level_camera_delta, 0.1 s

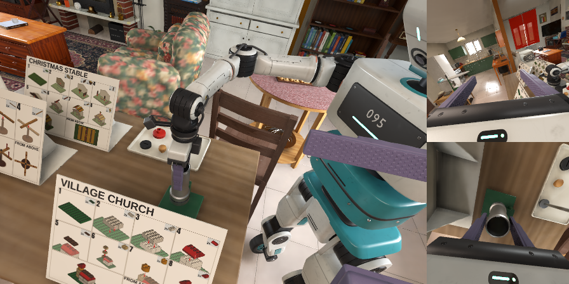R -26 544 431, 0 100 0, 17 0 99, 64. L 99 119 92, -96 7 27, 28 19 94, 128. Base. Camera 727, 9 67 74, 99 -13 0

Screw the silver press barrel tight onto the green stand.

R500500500501446501500 L500500500 B500500500
